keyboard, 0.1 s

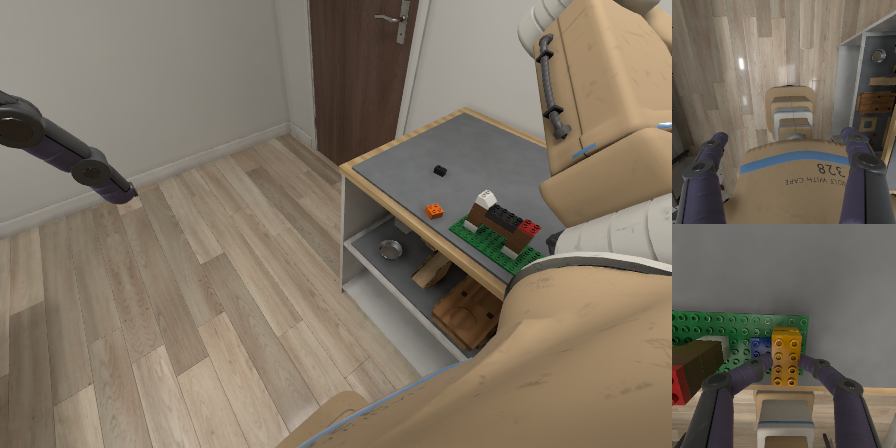R 443 452 289, 2 100 -2, 62 -3 -78, 24, tips 0 -19 145, 0 22 146. L -198 112 89, 0 100 0, 79 0 62, 126, tips 0 75 146, 0 -74 147. Base. Head -38 48. Camera 511, 0 74 67, 100 0 0

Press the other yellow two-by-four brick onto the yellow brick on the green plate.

R> f4 s1 x15 L> s1
